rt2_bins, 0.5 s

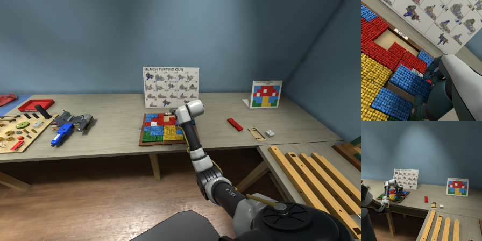R 587 -325 69, 1 0 -100, 94 -35 1, 21, tips 17 21 107, 17 70 108, 6 45 63, -10 43 56, -22 42 51. Base. Head -26 38. Camera 124 -41 600, 64 -34 -69, -43 -90 5

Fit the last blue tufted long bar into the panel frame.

0 128 127 110 138 154 133 239 127 129 128 128 128 128 128 128 128 128 128 128 128 128 128 128 128 128 128 128
